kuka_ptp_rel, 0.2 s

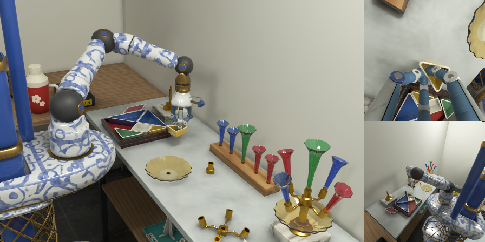R joints -51 63 -76 100 57 74 142, 506 8 93, -8 -10 -99, -100 6 8, 0, tips 0 -6 145, 8 6 147, -6 2 146. Torso joints 490. Base. Camera -284 -1325 893, 46 77 -45, 87 -50 3

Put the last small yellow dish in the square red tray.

PTP_REL {A1 -4.35, A2 -3.19, A3 0.88, A4 4.70, A5 -0.79, A6 -4.10, A7 -9.92}
GRIP(35.1)
